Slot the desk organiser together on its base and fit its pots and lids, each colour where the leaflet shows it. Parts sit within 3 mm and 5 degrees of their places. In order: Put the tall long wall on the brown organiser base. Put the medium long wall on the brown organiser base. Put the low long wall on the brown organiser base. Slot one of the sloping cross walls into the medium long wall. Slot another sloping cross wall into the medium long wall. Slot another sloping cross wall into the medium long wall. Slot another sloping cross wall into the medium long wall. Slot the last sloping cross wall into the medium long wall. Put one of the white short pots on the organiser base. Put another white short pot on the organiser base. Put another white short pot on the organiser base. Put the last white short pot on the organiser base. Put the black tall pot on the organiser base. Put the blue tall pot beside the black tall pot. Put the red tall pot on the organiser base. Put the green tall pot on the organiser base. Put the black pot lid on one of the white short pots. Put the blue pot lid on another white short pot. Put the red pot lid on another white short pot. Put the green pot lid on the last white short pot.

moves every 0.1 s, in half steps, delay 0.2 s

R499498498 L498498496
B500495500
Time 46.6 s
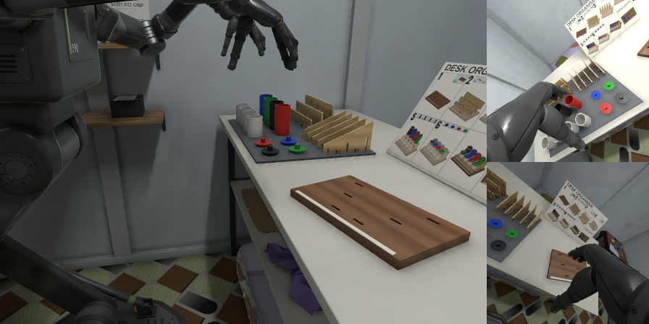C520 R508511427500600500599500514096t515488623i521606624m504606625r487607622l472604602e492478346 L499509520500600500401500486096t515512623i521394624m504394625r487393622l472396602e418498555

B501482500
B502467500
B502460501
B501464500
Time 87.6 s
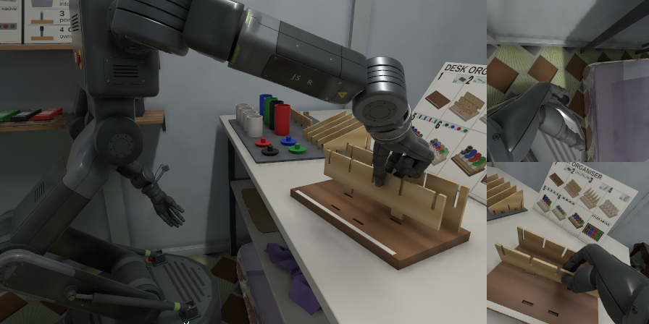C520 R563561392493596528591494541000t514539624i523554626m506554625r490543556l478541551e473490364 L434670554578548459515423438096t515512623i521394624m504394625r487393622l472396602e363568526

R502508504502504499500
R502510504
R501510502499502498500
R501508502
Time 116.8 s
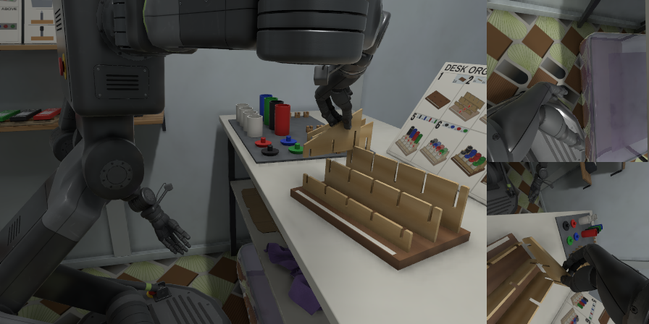C520 R553544428545587519446510583000t515539625i524555625m506552625r490543555l478542550e514493332 L447670507578548460516423438096t515512623i521394624m504394625r487393622l472396602e375568478

R499522503
hold
R501500502
hold
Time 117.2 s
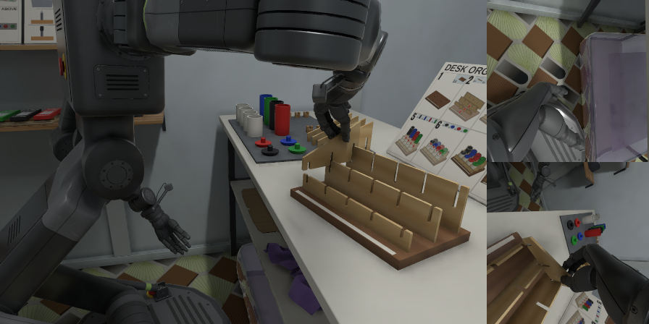C520 R553550427545587519446510583000t515539625i524555625m506552625r490543555l478542550e514494332 L447670507578548460516423438096t515512623i521394624m504394625r487393622l472396602e375568478

hold
R501502502
R503506501503500501500
R503508501
R501510502
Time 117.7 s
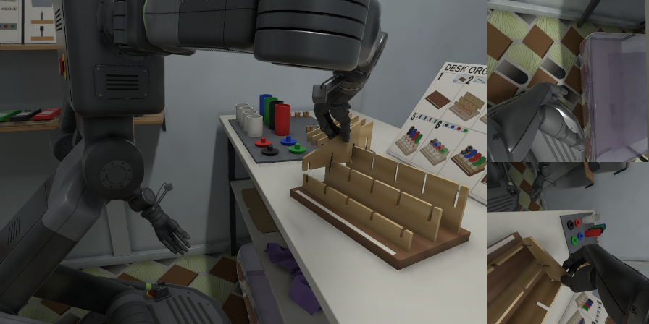C520 R553550427545587519445510583000t515539625i524555625m506552625r490543555l478542550e514494332 L447670507578548460516423438096t515512623i521394624m504394625r487393622l472396602e375568478

R500510504
R502510504t499518493i498494498m500489494
R501508502
R501510502
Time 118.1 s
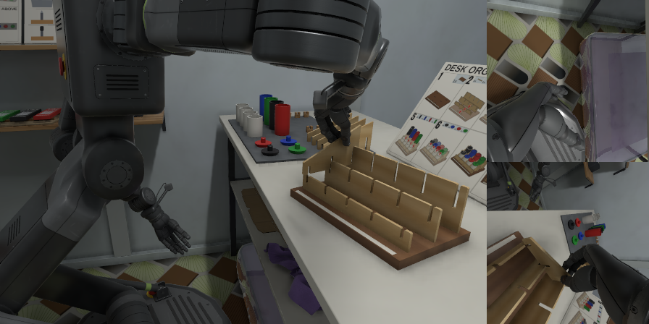C520 R553553427545587520446509583000t515539625i524555625m506552625r490543555l478542550e514495332 L447670507578548460516423438096t515512623i521394624m504394625r487393622l472396602e375568478

R501510502
R502510504
R501508502
R501510502
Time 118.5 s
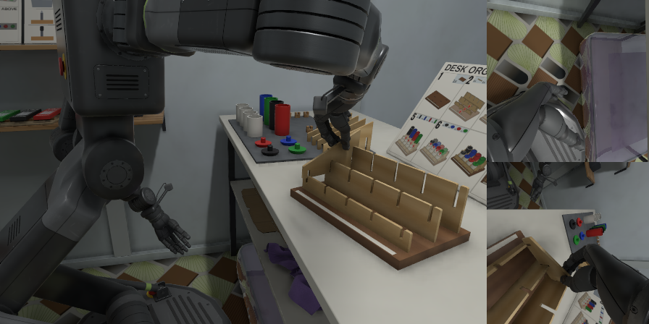C520 R553555427544587520445509583000t516538625i524555625m508552625r490543555l478542550e514495332 L447670507578548460516423438096t515512623i521394624m504394625r487393622l472396602e375568478

R501510502
R501510502
R501510502
R501510502
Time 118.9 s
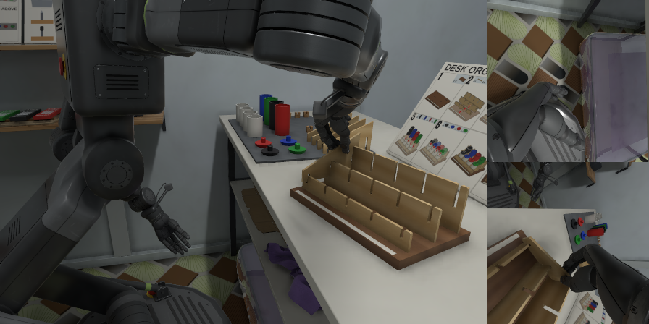C520 R553557427544587520445509583000t516538625i524555625m509552625r490543555l478542550e515495332 L447670507578548460516423438096t515512623i521394624m504394625r487393622l472396602e375568478

R501510502
R499512503
R501512502
R501510502
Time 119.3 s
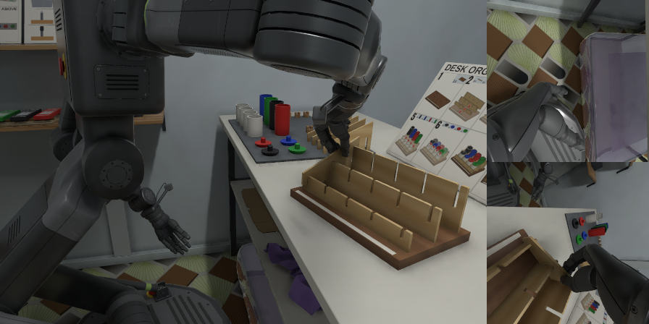C520 R553559427544587520445509583000t516538625i524555625m509552625r490543555l478542550e515496332 L447670507578548460516423438096t515512623i521394624m504394625r487393622l472396602e375568478

R502508504m497488493
R502510504
R501508502
hold
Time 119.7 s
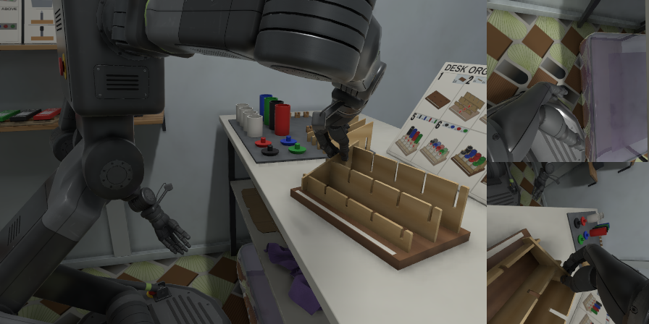C520 R553561427545587520445509583000t516538625i524555625m509552625r490543555l478542550e515496333 L447670507578548460516423438096t515512623i521394624m504394625r487393622l472396602e375568478

hold
Rt499509497i500498499m498494497
Rt501500500i500500501m500499500
Rt500499500i500501500m500501500
R501502502t500499500i500502500m500502500
Rt500498499i500502499m500502499
Rt500498500i500503500m501502500
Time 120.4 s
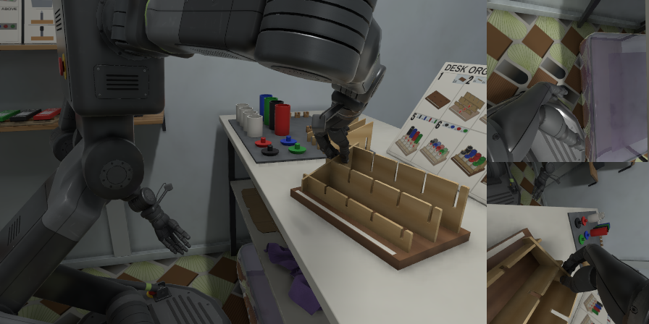C520 R553562427545587520445509583003t516537625i524556626m509553625r490543555l478542550e515496333 L447670507578548460516423438096t515512623i521394624m504394625r487393622l472396602e375568478

Rt500495500i500506500m500508500r500498504l500498503
Rt499497500i500504500m499507500l500499503
Ri500501500m498504500r500498507l501498506
Rm498501500r500499504l501499503
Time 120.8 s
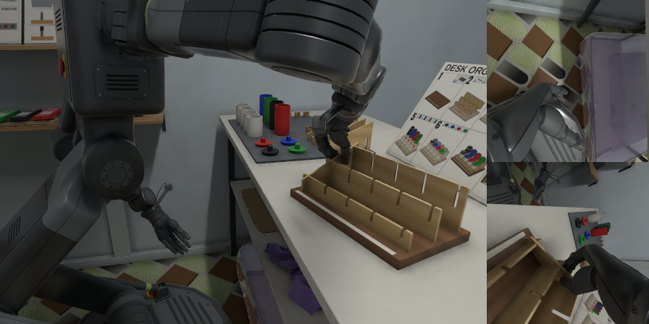C520 R553563427544587520445509583009t516534625i524559625m509557625r490543556l478542551e515497333 L447670507578548460516423438096t515512623i521394624m504394625r487393622l472396602e375568478

hold
Rr500500502l500500502
hold
Rr500500502
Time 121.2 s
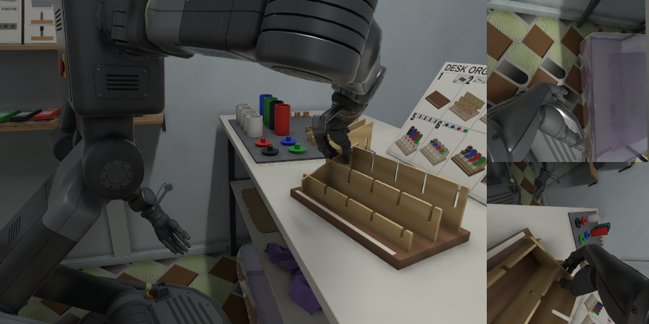C520 R553563427545587520445509583013t515532625i524560625m507561625r490541563l478540557e515497333 L447670507578548460516423438096t515512623i521394624m504394625r487393622l472396602e375568478

Rr500500502l500500502
R501494502
R501468502
R502438510r500499501l501499501
R510428542501504502500e522484521
R521434581503508501500t500497499i500503500m499502500e551490550
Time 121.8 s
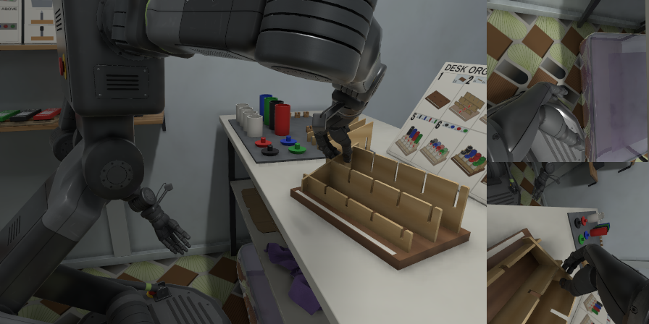C520 R553560427545587520445509583013t515532625i524560625m507561625r490541565l478540559e515496333 L447670507578548460516423438096t515512623i521394624m504394625r487393622l472396602e375568478

R529460614504512500500i500504500m499503500
R532488630505514502500t500497500
R535498638505514502500
R534498640507514501500
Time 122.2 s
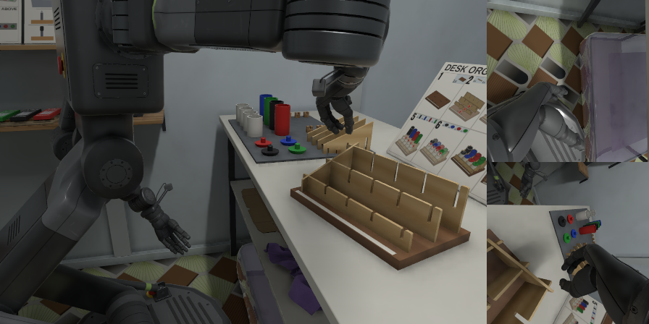C520 R557548441545587519449507586017t515531624i524563625m506563625r490540566l479539560e524495341 L447670507578548460516423438096t515512623i521394624m504394625r487393622l472396602e376568478

R534498640506516499500
R534500640506516499500
R534500640506516499500
R534502640509514500500e523506630
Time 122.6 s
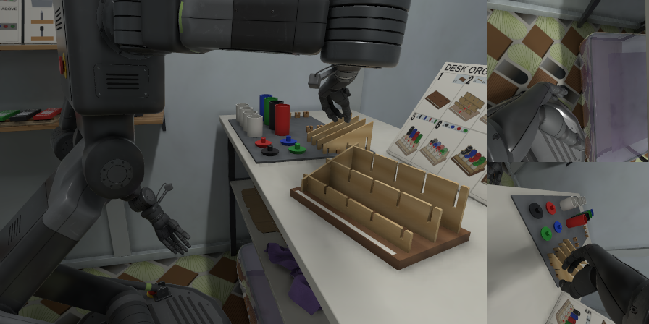C520 R564548469545587518459503591020t515529624i524564625m506564625r490540566l479539560e537497365 L447670507578548460516423438096t515512623i521394624m504394625r487393622l472396602e375568478

R533500638509514500500
R535500638506514499500
R534506636506516499500
R532516626506514499500
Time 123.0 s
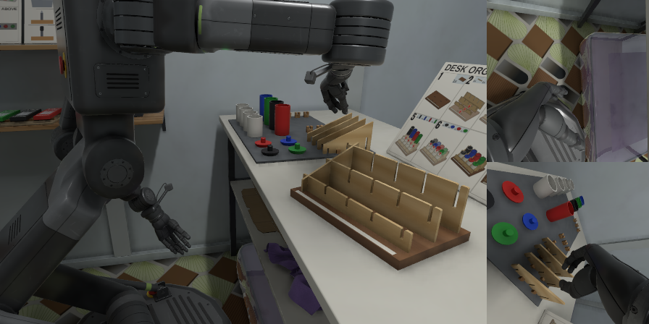C520 R571548497546587517468498595020t515529624i524564625m506564625r490540566l479539560e543498392 L447670507578548460516423438096t515512623i521394624m504394625r487393622l472396602e376568478

R521540585506510499500
R511556539
R508544507
R504518498501500497500
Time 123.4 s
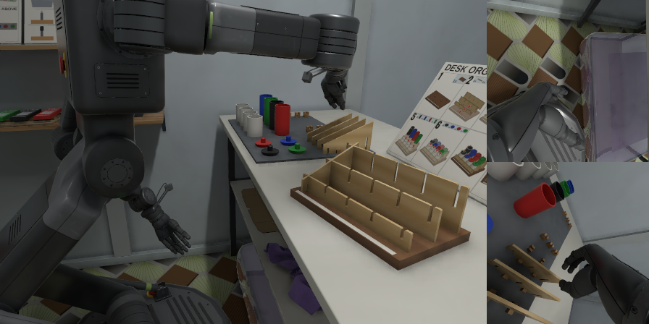C520 R576552522546587516477495597020t515529624i524564625m506564625r490540566l479539560e539502418 L447670507578548460516423438096t515512623i521394624m504394625r487393622l472396602e376568478

hold
hold
hold
hold
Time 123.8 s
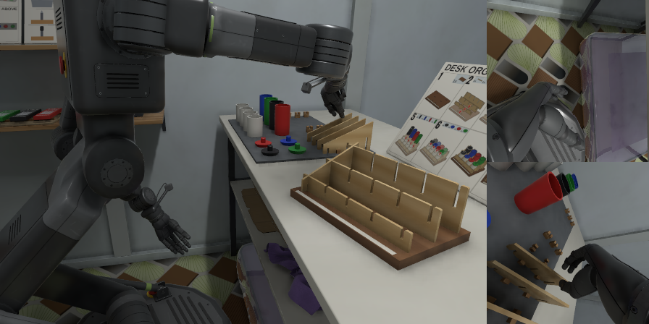C520 R577558523547587516478494597020t515529624i524564625m506564625r490540566l479539560e538506420 L447670507578548460516423438096t515512623i521394624m504394625r487393622l472396602e376568478

hold
R501498497
hold
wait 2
R499512498e498500501
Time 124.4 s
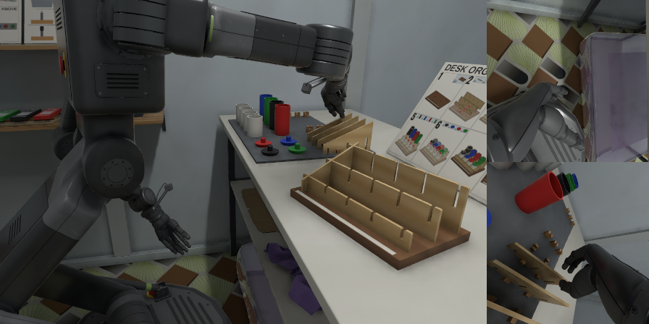C520 R577558523548586516478494597020t515529624i524564625m506564625r490540566l479539560e538506419 L447670507578548460516423438096t515512623i521394624m504394625r487393622l472396602e376568478

R499524498e496506502
R499532498e496514502
R499530498t500504500i500498500m500498500e496518502
R502520499t500506500i500496500m500496500e496512502
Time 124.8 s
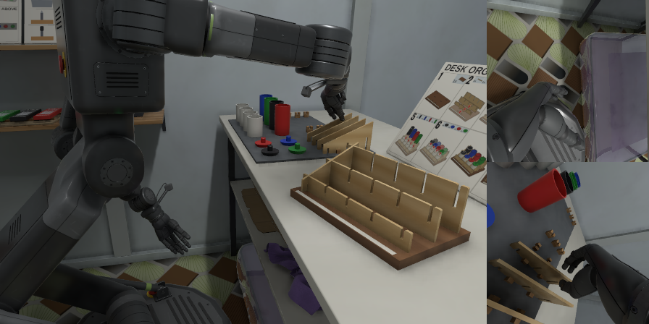C520 R577561523548586516478494597020t515529624i524564625m506564625r490540566l479539560e537506420 L447670507578548460516423438096t515512623i521394624m504394625r487393622l472396602e376568478

R502510499t500506500i500496500
Rt500505500i500496500m500496500
Rt500505500i500495500m500496500
Rt500505500m500496500
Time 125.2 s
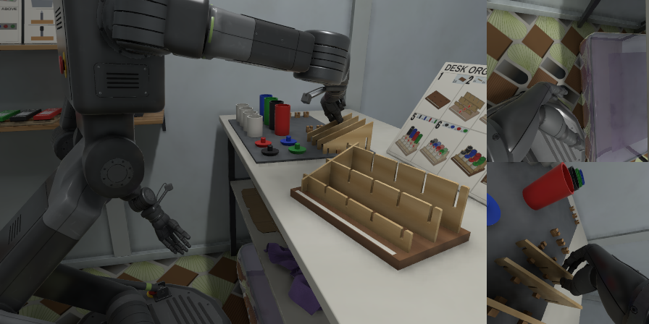C520 R577565523548586516478494597011t515535625i524561625m506561625r490540566l479539560e537509420 L447670507578548460516423438096t515512623i521394624m504394625r487393622l472396602e376568478

Rt500505500i500495500m500496500
Rt500505500i500495500m500496500
Rt500503499i499499500m501500500
Rt501509496i499497498m500498498r500501499l500501499
